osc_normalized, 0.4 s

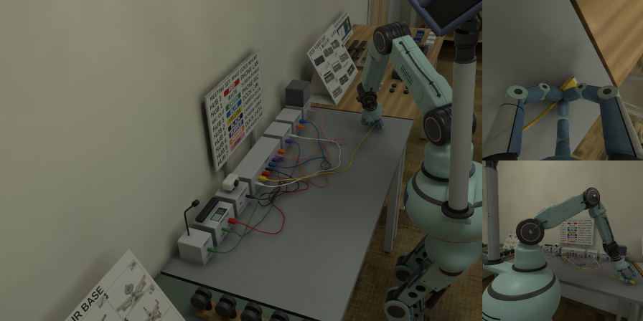R 304 -508 820, -9 -50 -86, -92 -28 26, 4, tips 0 -10 131, 8 5 130, -9 6 131. Base. Camera -65 1486 1977, 40 -73 -55, -90 -42 -9

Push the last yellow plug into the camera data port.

[0.002, 0.000, 0.091, 0.000, 0.000, 0.000, 1.00, 0.000, 0.017, -0.003, -0.006, -0.002, -0.003, 0.004, -0.006, -0.003, 0.000, 0.000, 0.000]
